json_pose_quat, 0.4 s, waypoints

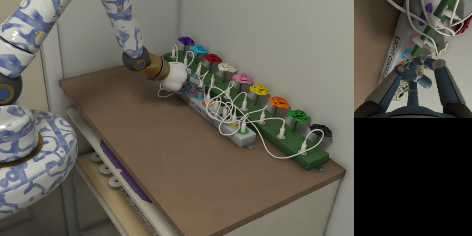R 630 43 911, 81 -3 -58, 58 -4 81, 13, tips 0 28 101, 7 5 142, -7 4 142. Base. Camera -67 -922 1585, 45 70 -55, 85 -52 4
{"arm": {"position": [0.630, 0.043, 0.911], "rotation": [0.329, 0.645, 0.611, 0.319], "gripper": 0.013, "thumb": [0.000, 0.028, 0.101], "index": [0.007, 0.005, 0.142], "middle": [-0.007, 0.004, 0.142]}, "base": [0.000, 0.000, 0.000]}

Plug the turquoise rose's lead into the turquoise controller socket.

{"arm": {"position": [0.629, 0.043, 0.901], "rotation": [0.323, 0.648, 0.614, 0.313], "thumb": [0.000, 0.028, 0.103], "index": [0.010, 0.008, 0.140], "middle": [-0.010, 0.007, 0.140]}}
